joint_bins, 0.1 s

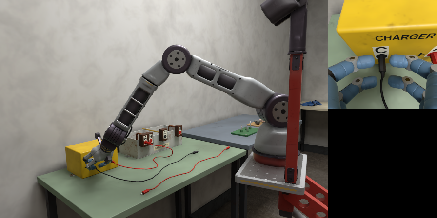R joints -27 57 88 84 -29 40, 977 242 65, 71 -18 -68, -27 -96 -2, 20, tips 18 -18 130, 18 18 131, -18 16 131, -18 -16 130. Torso joints 485. Base. Camera 127 1049 481, 50 -85 -15, -86 -50 -3

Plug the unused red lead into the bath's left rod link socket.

128 121 141 104 133 143 45 128 128 128 128 128 128 128 128 128 128 128 128 128 128 128 128
